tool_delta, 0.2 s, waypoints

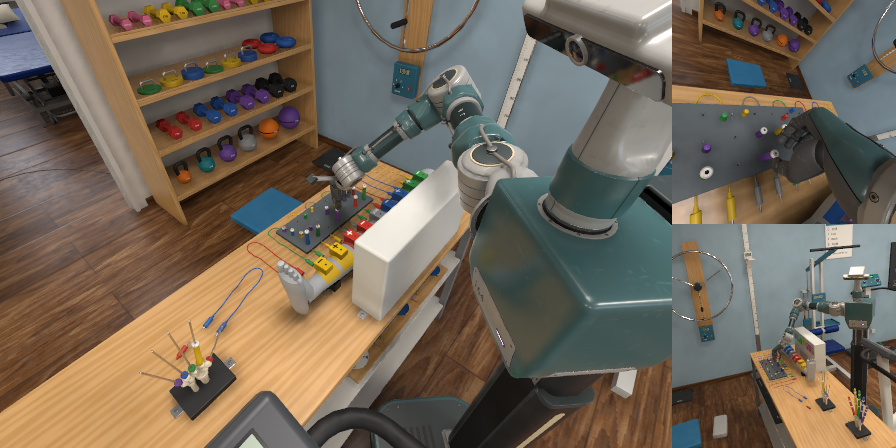R -1 727 879, 0 100 0, -16 0 99, 22, tips 15 29 124, 21 65 125, 4 65 125, -12 65 122, -28 67 110. Base. Camera 1577, 0 68 73, 100 1 0

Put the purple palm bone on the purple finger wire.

R501499501500500500501t500501500i500499500m500500500r500500500l500500500 B500500500
